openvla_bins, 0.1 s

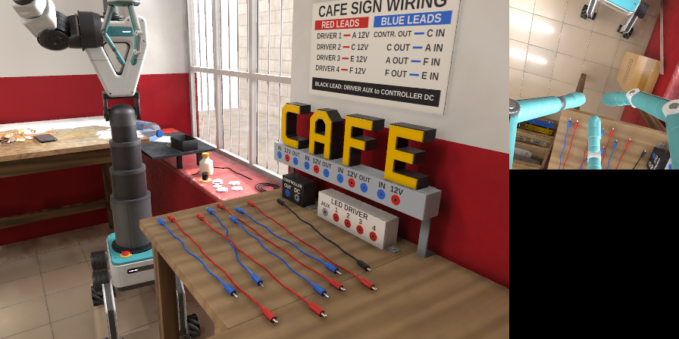R -351 -306 1103, 0 95 31, 95 -9 29, 23, tips 0 -18 199, 15 9 200, -15 9 200. Base. Camera 433, 0 -95 -30

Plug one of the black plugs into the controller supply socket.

128 128 128 128 128 128 34 128 128 128 128 128 128 128 128 128 129 124 130
